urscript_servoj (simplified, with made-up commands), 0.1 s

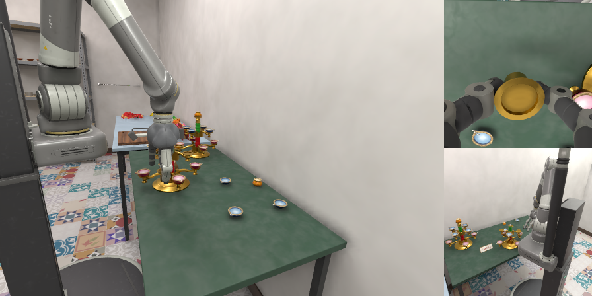R joints 83 13 31 136 -19 39 -126, 278 -278 163, 1 4 -100, 32 95 4, 25, tips 0 -25 175, 30 107 170, 0 22 177, -30 101 174. Torso joints 734. Base. Camera -24 -896 455, 64 71 -28, 75 -66 5
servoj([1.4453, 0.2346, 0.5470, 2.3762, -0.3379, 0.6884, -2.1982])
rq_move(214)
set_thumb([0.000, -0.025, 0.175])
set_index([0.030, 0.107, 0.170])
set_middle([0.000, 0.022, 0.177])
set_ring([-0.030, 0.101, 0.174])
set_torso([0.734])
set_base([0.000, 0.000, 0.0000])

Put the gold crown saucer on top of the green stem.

servoj([1.4433, 0.1183, 0.6600, 2.3748, -0.2707, 0.8200, -2.4291])
rq_move(239)
set_thumb([0.000, -0.017, 0.173])
set_index([0.030, 0.101, 0.174])
set_middle([0.000, 0.007, 0.172])
set_ring([-0.030, 0.096, 0.176])
set_base([0.000, 0.000, -0.0002])
